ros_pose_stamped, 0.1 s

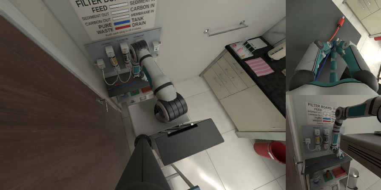R 554 -106 24, 9 -69 -72, -97 10 -22, 16, tips 0 -15 147, 15 -5 147, 9 12 147, -9 14 147, -15 -7 147. Base. Camera -4 170 1013, 34 -12 -93, -31 -95 0
pose: {position: {x: 0.5539, y: -0.1062, z: 0.0242}, orientation: {x: 0.593, y: -0.713, z: 0.317, w: 0.198}}
gripper: {position: 0.0158}
thumb: {thumb_x: 0.0000, thumb_y: -0.0153, thumb_z: 0.1466}
index: {index_x: 0.0146, index_y: -0.0049, index_z: 0.1472}
middle: {middle_x: 0.0092, middle_y: 0.0124, middle_z: 0.1471}
ring: {ring_x: -0.0094, ring_y: 0.0141, ring_z: 0.1471}
little: {little_x: -0.0150, little_y: -0.0066, little_z: 0.1471}
base: {forward: 0.0000, left: 0.0000, turn_left: 0.000}

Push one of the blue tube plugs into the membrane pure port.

pose: {position: {x: 0.5528, y: -0.1076, z: 0.0203}, orientation: {x: 0.594, y: -0.717, z: 0.309, w: 0.195}}
gripper: {position: 0.0110}
thumb: {thumb_x: 0.0000, thumb_y: -0.0117, thumb_z: 0.1455}
index: {index_x: 0.0099, index_y: -0.0029, index_z: 0.1452}
middle: {middle_x: 0.0064, middle_y: 0.0086, middle_z: 0.1451}
ring: {ring_x: -0.0085, ring_y: 0.0118, ring_z: 0.1451}
little: {little_x: -0.0127, little_y: -0.0041, little_z: 0.1450}
base: {forward: 0.0001, left: 0.0000, turn_left: 0.000}
